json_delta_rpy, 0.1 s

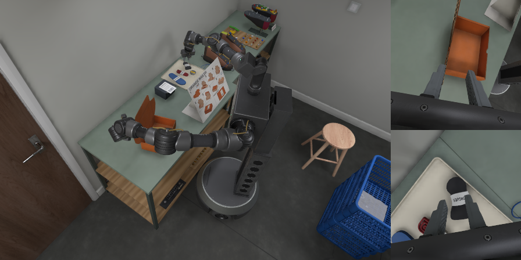R 575 -716 73, 15 -23 -96, -82 -58 1, 31. L 653 236 250, -10 -64 -76, -99 4 10, 36. Base. Camera 195 1020 1443, 8 -59 -80, -97 -22 6

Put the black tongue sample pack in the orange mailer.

{"right": {"position": {"x": -0.3, "y": 1.0, "z": -4.6}, "rotation": {"roll": 0.0, "pitch": 0.0, "yaw": -1.3}}}
